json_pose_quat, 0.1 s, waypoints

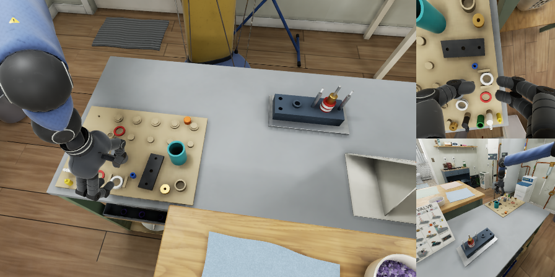R 915 -562 79, 0 0 -100, 81 -58 0, 38, tips 0 -31 158, 15 29 160, -15 30 160. Base. Camera 1214 -357 704, -47 11 -88, 26 96 -2
{"arm": {"position": [0.915, -0.562, 0.079], "rotation": [0.002, -0.889, -0.457, -0.002], "gripper": 0.038, "thumb": [0.000, -0.031, 0.158], "index": [0.015, 0.029, 0.160], "middle": [-0.015, 0.030, 0.160]}, "base": [0.000, 0.000, 0.000]}

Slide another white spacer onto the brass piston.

{"arm": {"position": [0.916, -0.570, 0.064], "rotation": [-0.001, -0.898, -0.439, -0.005], "middle": [-0.015, 0.029, 0.160]}, "base": [0.000, 0.000, 0.001]}
